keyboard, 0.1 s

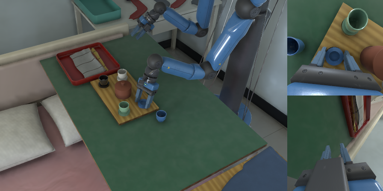R -32 1010 1655, -64 75 -17, -72 -67 -19, 33. L 15 1062 1115, -25 93 -28, -75 0 66, 57. Base. Camera 1097, 1 67 74, 100 -2 0

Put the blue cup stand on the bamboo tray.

L> z14
